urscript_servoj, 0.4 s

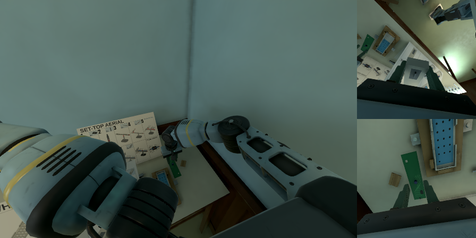R joints 92 13 -115 58 97 -63 40, 558 -131 58, 0 -1 -100, -9 100 -1, 36. L joints 112 5 -95 134 -89 96 -15, 232 34 274, 22 19 -96, -62 79 1, 51. Torso joints 504. Base. Camera 116 -27 667, 79 -25 -56, -31 -95 0
servoj([1.6113, 0.2252, -2.0124, 1.0037, 1.6942, -1.0973, 0.6903]) # right
rq_move(171) # right
servoj([1.9572, 0.0925, -1.6663, 2.3333, -1.5458, 1.6736, -0.2550]) # left
rq_move(136) # left
set_torso([0.504])
set_base([0.000, 0.000, 0.0000])

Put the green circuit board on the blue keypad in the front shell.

servoj([1.5738, 0.2032, -2.0045, 0.9254, 1.6929, -1.0874, 0.6403]) # right
rq_move(185) # right
rq_move(159) # left
set_base([0.000, 0.000, 0.0001])
